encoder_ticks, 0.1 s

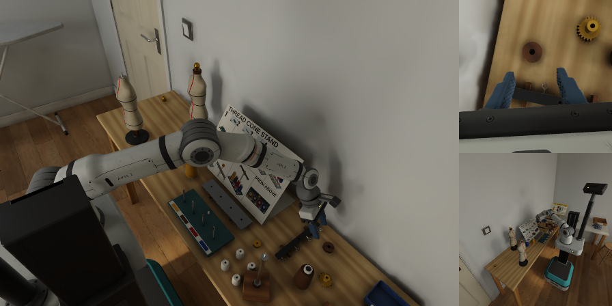R joints 117 66 60 -35 39 -109, -362 -660 85, -47 -14 -87, -28 96 0, 57. Torso joints 532. Base. Camera -548 -70 919, 55 -47 -69, -61 -79 5
3376,2795,2725,1655,2494,810,57,532,0,0,2048

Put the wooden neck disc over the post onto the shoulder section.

3386,2848,2658,1666,2495,785,57,532,0,0,2048
